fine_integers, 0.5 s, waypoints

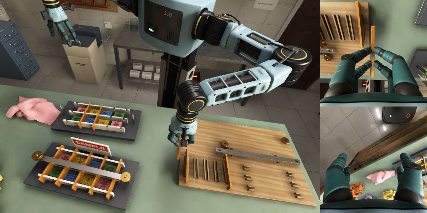R 383 -360 1096, 0 0 -100, 0 100 0, 112, tips 19 -66 131, 19 66 131, -19 66 131, -19 -66 131. L 420 332 971, -1 2 -100, 50 -86 -2, 0, tips 19 6 130, 19 -9 131, -19 -9 130, -19 6 130. Base. Camera 734 432 1500, -56 -35 -75, -60 80 7
38321,-36020,109625,-7,-31391,20,11170,1858,-6590,13113,1857,6578,13118,-1857,6576,13119,-1857,-6575,13119,41992,33221,97085,-30118,-8103,80,0,1872,645,13019,1857,-918,13104,-1857,-950,13028,-1857,634,13043,0,0,0

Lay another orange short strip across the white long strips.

38320,-36085,109601,-7,-31397,-9,11170,1858,-6583,13116,1857,6567,13123,-1857,6567,13123,-1857,-6567,13123,45963,12904,98587,-29970,-8161,94,0,1872,-1280,11893,1857,2183,11125,-1857,1927,11204,-1857,-2200,11115,-5,7,2
